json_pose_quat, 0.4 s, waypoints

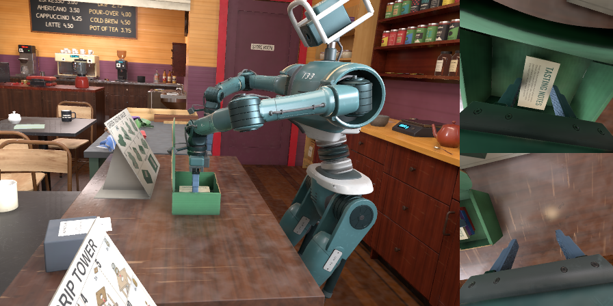R 393 -272 148, 8 -2 -100, 0 -100 2, 76. L 459 -21 52, 1 0 -100, -5 -100 0, 58. Base. Camera 551 1128 462, -17 -96 -24, -98 16 6
{"right": {"position": [0.393, -0.272, 0.148], "rotation": [0.008, 0.999, -0.001, 0.042], "gripper": 0.076}, "left": {"position": [0.459, -0.021, 0.052], "rotation": [0.001, -1.000, 0.023, -0.003], "gripper": 0.058}, "base": [0.000, 0.000, 0.000]}

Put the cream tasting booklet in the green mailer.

{"right": {"gripper": 0.040}, "left": {"position": [0.459, -0.021, 0.053], "gripper": 0.074}}
